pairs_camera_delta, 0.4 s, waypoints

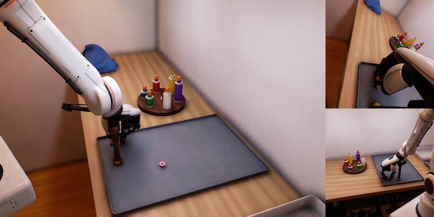R -158 117 902, -1 85 52, 16 -51 84, 12, tips 21 50 177, 34 84 178, 9 83 178, -14 57 94, -31 55 84. Base. Camera 603, 1 -85 -53

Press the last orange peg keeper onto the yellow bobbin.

position x=+0 y=+0 z=+0 grip=-12 thumb thumb_x=+0 thumb_y=+2 thumb_z=-1 index index_x=+0 index_y=-7 index_z=+0 middle middle_x=+0 middle_y=-3 middle_z=+0 ring ring_x=+0 ring_y=+0 ring_z=+0 little little_x=+0 little_y=+0 little_z=+0 | base forward=+0 left=+0 turn_left=+0.0
